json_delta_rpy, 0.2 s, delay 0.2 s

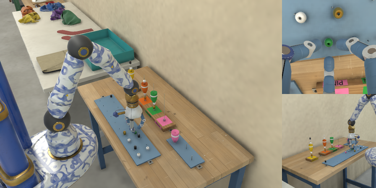R 396 -112 48, 0 0 -100, 84 55 0, 27, tips 0 -22 147, 19 11 147, -18 11 146. Base. Camera -287 -910 979, 56 60 -57, 71 -71 -5

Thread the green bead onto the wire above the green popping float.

{"arm": {"position": {"x": 0.3, "y": 0.2, "z": -5.3}, "grip": 0.09, "thumb": {"thumb_x": 0.0, "thumb_y": 3.8, "thumb_z": 0.0}, "index": {"index_x": -2.7, "index_y": -2.5, "index_z": 0.1}, "middle": {"middle_x": 2.6, "middle_y": -2.5, "middle_z": 0.1}}}
